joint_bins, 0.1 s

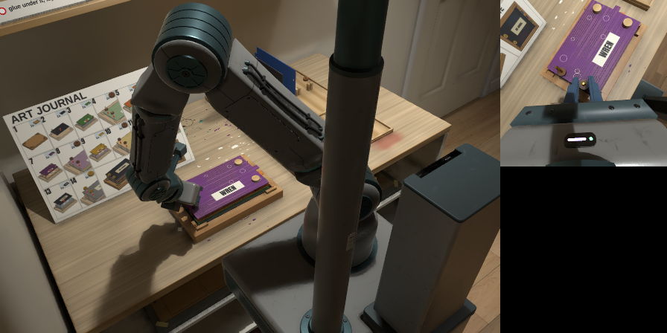R joints -66 33 -21 130 -44 37 -38, 389 173 95, 34 -49 -80, -81 -58 1, 18. Torso joints 555. Base. Camera -352 448 863, 64 -39 -66, -56 -83 -5

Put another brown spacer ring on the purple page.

128 132 128 127 127 125 131 0 128 128 128 128
